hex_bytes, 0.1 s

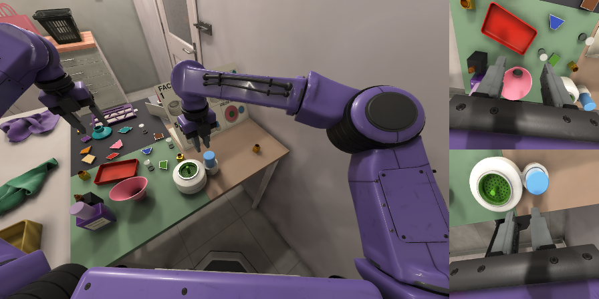R -75 366 326, 0 100 0, 83 0 56, 22. L -422 317 369, 1 100 0, 84 -1 55, 52. Base. Camera 568, 0 77 64, 100 0 0

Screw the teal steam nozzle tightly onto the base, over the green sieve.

800800800800800800C368008008008008008007118A6800801
